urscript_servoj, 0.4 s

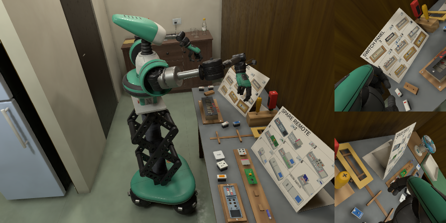R joints 110 35 -115 83 -93 104 -52, 514 -249 240, -15 9 -98, 3 -99 -10, 67, tips 15 6 125, 23 88 125, 6 88 125, -10 40 66, -21 39 60. L joints 112 88 -102 131 83 -60 21, 410 254 289, -1 0 -100, -91 42 0, 7, tips 17 -31 106, 18 -63 108, 7 -43 74, -10 -40 66, -21 -39 60. Torso joints 324. Base. Camera -162 -1321 993, 16 81 -56, 96 -26 -10
servoj([1.9197, 0.6039, -2.0071, 1.4510, -1.6157, 1.8122, -0.9008]) # right
rq_move(76) # right
set_thumb([0.015, 0.006, 0.125]) # right
set_index([0.023, 0.088, 0.125]) # right
set_middle([0.006, 0.088, 0.125]) # right
set_ring([-0.010, 0.040, 0.066]) # right
set_little([-0.021, 0.039, 0.060]) # right
servoj([1.9476, 1.5382, -1.7717, 2.2841, 1.4472, -1.0495, 0.3677]) # left
rq_move(236) # left
set_thumb([0.017, -0.031, 0.106]) # left
set_index([0.018, -0.063, 0.108]) # left
set_middle([0.007, -0.043, 0.074]) # left
set_ring([-0.010, -0.040, 0.066]) # left
set_little([-0.021, -0.039, 0.060]) # left
set_torso([0.324])
set_base([0.000, 0.000, 0.0000])

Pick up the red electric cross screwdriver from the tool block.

servoj([1.9209, 0.5328, -2.0343, 1.3137, -1.7928, 1.6358, -1.3666]) # right
rq_move(75) # right
set_index([0.023, 0.089, 0.125]) # right
set_ring([-0.010, 0.040, 0.067]) # right
servoj([1.9473, 1.5358, -1.7713, 2.2816, 1.4470, -1.0519, 0.3692]) # left
set_middle([0.007, -0.044, 0.074]) # left
